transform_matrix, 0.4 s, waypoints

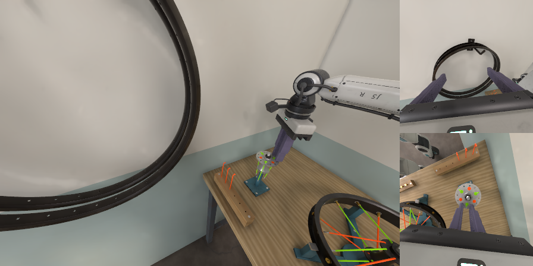R 531 -266 1045, 0 0 -100, 100 -5 0, 18. L 74 289 1564, 93 14 -34, 23 -94 26, 128. Base. Head 3 34. Camera 158 4 1391, 82 4 -57, 5 -100 0
right matrix: 0.049 0.999 -0.003 0.531 0.999 -0.049 0.001 -0.266 0.001 -0.003 -1.000 1.045; gripper: 0.018
left matrix: 0.285 0.232 0.930 0.074 0.320 -0.938 0.136 0.289 0.904 0.259 -0.342 1.564; gripper: 0.128
base: 0.000 0.000 0.000
head: 0.049 0.601

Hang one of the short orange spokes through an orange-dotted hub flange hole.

right matrix: -0.035 0.999 -0.002 0.522 0.999 0.035 0.003 -0.230 0.003 -0.002 -1.000 1.091
